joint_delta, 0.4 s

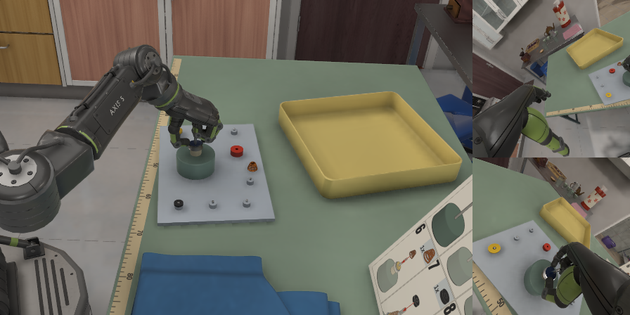R joints 61 62 -57 114 53 -76 48, 505 -273 66, 1 0 -100, 100 2 1, 13, tips 17 27 107, 18 65 108, 7 45 63, -10 42 56, -22 42 51. L joints 122 25 -79 105 88 -99 80, 426 36 320, 0 0 -100, -100 0 0, 96, tips 15 12 123, 21 -106 124, 4 -106 125, -13 -107 122, -28 -104 102. Torso joints 298. Base. Camera 241 -1106 674, 31 75 -59, 93 -36 4

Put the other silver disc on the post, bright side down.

R496499498499496504501487t501507496i502490495m500500500r500500500l500500500 B500500500
